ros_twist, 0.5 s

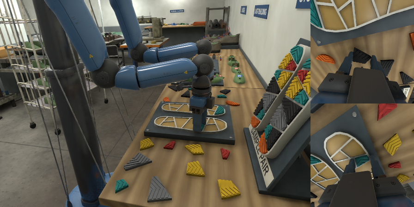R 496 -99 36, 0 0 -100, -28 -96 0, 47. L 487 199 43, 0 0 -100, -92 39 0, 54. Base. Camera 525 -781 432, -25 88 -41, 97 26 -5

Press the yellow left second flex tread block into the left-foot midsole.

right_twist: {linear: {x: 0.009, y: -0.028, z: 0.023}, angular: {x: 0.00, y: 0.00, z: -0.10}}
right_gripper: {position: 0.064}
left_twist: {linear: {x: -0.023, y: -0.060, z: 0.021}, angular: {x: 0.00, y: 0.00, z: 0.15}}
left_gripper: {position: 0.045}
cmd_vel: {linear: {x: 0.000, y: 0.000}, angular: {z: 0.000}}
